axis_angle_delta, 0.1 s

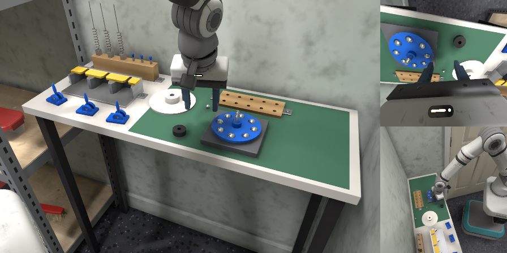R 562 206 823, 18 15 -97, -67 75 0, 52. Camera 189 -224 1192, 49 63 -60, 78 -63 -2

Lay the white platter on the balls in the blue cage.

position: 0.0 5.7 0.3; rotation: 0.28 -0.34 -0.90 5.0; gripper: 5.4
